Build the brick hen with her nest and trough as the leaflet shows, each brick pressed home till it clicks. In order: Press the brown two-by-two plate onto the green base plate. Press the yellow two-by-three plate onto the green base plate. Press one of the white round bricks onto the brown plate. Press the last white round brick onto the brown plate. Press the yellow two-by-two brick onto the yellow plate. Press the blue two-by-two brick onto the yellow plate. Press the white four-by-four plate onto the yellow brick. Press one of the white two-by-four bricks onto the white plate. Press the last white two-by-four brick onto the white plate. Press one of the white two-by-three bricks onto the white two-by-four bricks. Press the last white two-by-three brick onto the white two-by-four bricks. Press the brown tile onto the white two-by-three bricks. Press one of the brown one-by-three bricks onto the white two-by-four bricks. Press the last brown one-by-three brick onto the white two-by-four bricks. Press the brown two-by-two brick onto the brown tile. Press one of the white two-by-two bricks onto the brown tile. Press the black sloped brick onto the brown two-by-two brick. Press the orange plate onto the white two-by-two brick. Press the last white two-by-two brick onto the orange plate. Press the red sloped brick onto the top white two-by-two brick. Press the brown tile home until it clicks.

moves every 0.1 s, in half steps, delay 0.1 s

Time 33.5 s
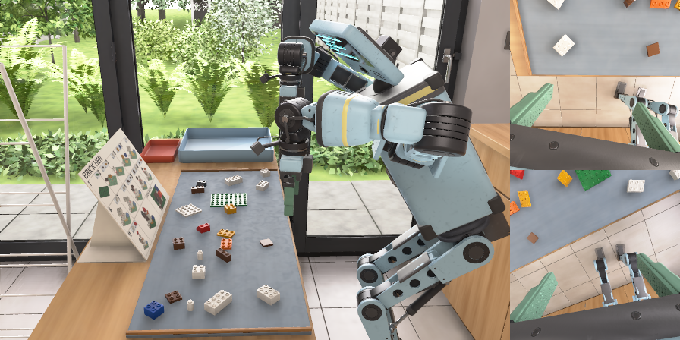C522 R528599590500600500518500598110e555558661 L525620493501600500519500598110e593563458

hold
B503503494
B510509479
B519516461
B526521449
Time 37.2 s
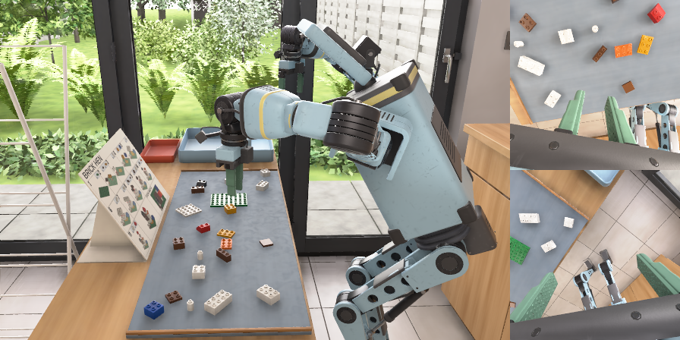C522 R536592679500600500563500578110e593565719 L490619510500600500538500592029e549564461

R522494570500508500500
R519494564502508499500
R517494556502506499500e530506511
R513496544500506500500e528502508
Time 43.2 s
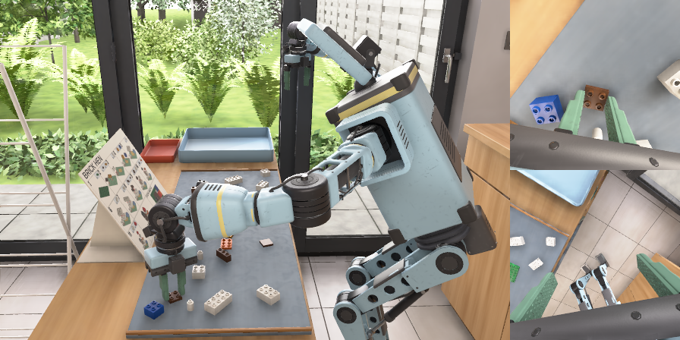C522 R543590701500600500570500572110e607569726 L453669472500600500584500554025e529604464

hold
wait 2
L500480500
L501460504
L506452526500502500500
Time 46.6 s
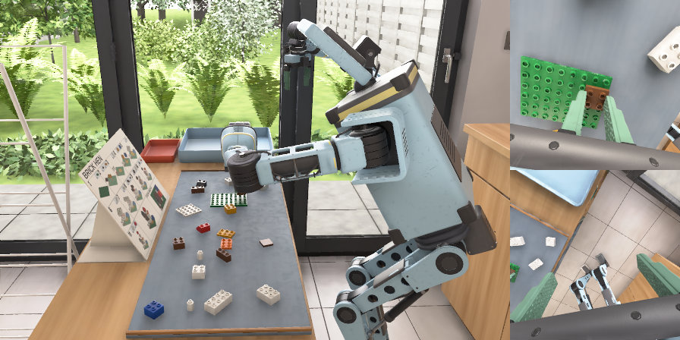C522 R543590701500600500570500572110e607569726 L489665613501600500600500507025e496616535

hold
hold
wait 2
L500498503
L498498504
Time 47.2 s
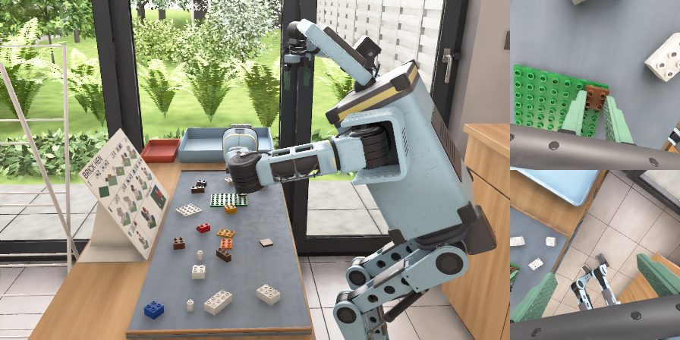C522 R543590701500600500570500572110e607569726 L490666615500600500600500506025e496617538

L498498504
L498502501
L500504500
L502508499
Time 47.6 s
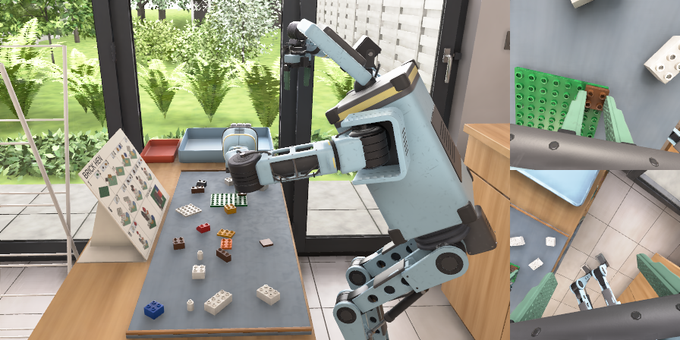C522 R543590701500600500570500572110e607569726 L490666615500600500600500506025e496617538

L502510499
L502512499
L502516499
L502520499499502498500
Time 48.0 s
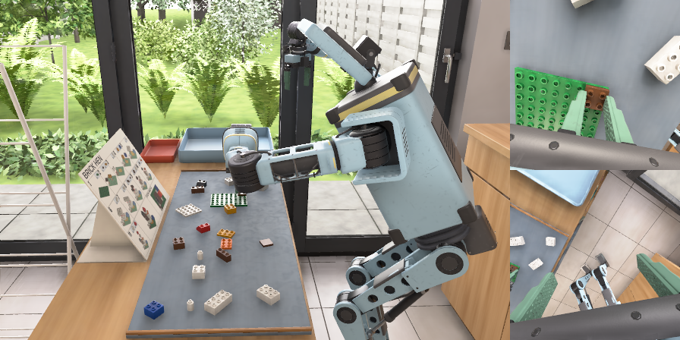C522 R543589701500600500570500572110e607569726 L490666615499600500600501506025e496617538

L502522499
L502526499
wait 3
L500510500
L500496500
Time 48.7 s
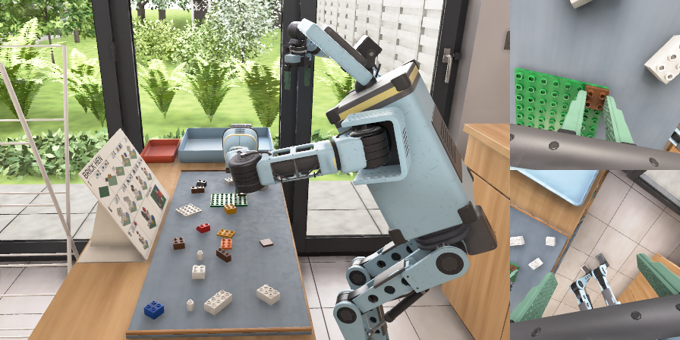C522 R543589701500600500570500572110e607569726 L490666615499600500600501505025e496617539

L500492500500500500500
hold
hold
hold
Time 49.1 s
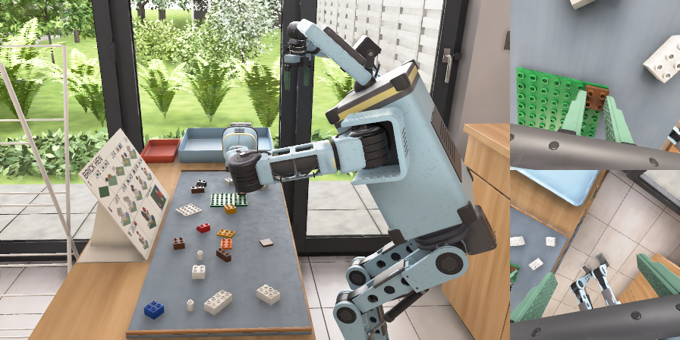C522 R543589701500600500570500572110e607569726 L490665615500600500600500505025e496617539

hold
L500502500
L502506499501498502500
L503508497
L500506497
L497502500
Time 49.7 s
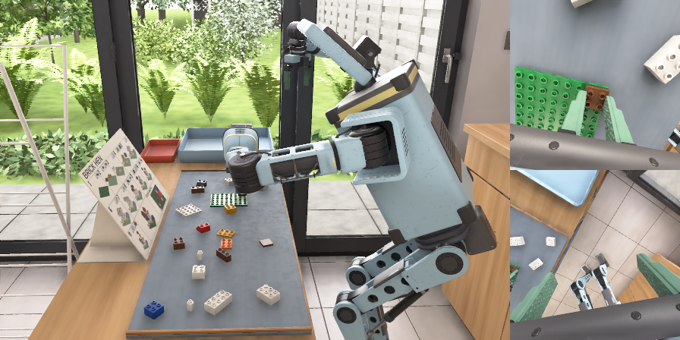C522 R543589701500600500570500572110e607569726 L490666615499600500600501506025e496617538

L497502503
L500502503
L504502502
L503504500
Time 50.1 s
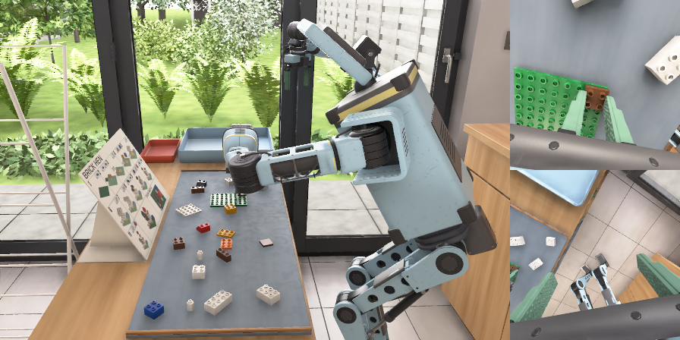C522 R543589701500600500570500572110e607569726 L489666615499600500600501506025e496617538

L500508500
L499512498
L499514498
L499518498
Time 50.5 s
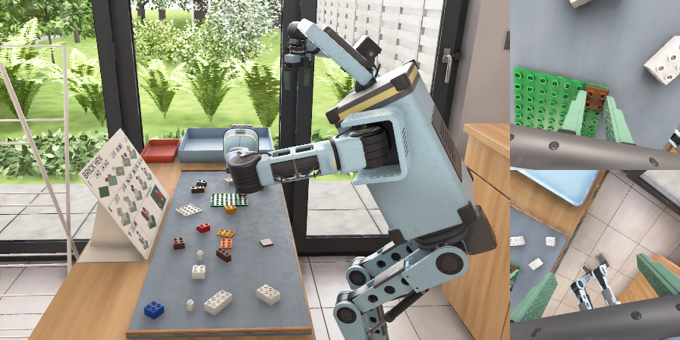C522 R543589701500600500570500572110e607569726 L490667616499600501600501506025e496618538

L499518498
hold
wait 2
L500508500
L500502500499500498510
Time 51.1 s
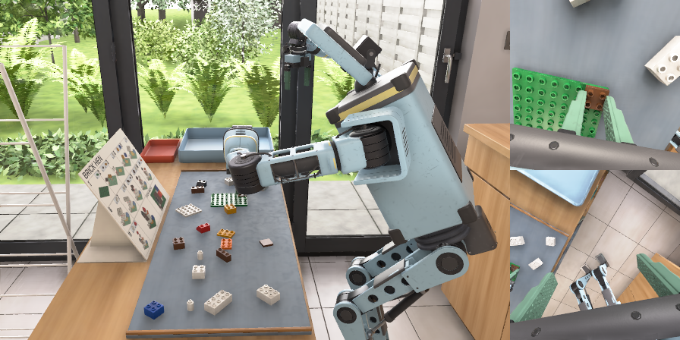C522 R543589701500600500570500572110e607569726 L490667616499600501600501506025e496618538

L500502500500500500508
L500502500500500500500
hold
hold
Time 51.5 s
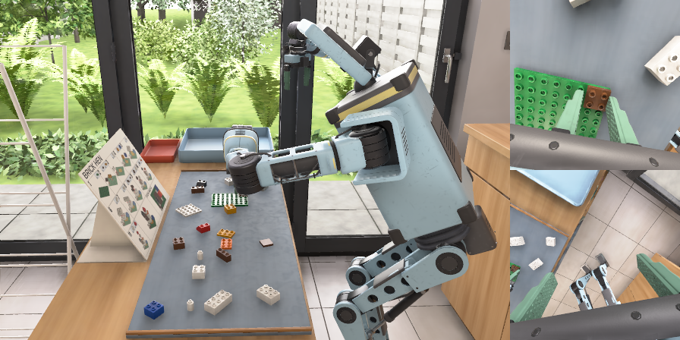C522 R543590701500600500570500572110e607569726 L490667616499600500600501506033e496618538

hold
L500480500
L499460496500498500500e493476495
L496456473500486500500e493474472
L493470444500472500497
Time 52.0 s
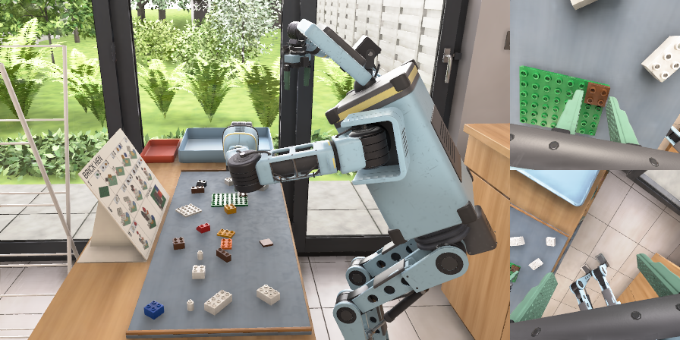C522 R543590701500600500570500572110e607569726 L490663615499600500600501507033e496616538

L491480417502458499500
L490488400500450497500
L488492394499446498500
L488496394499446498500
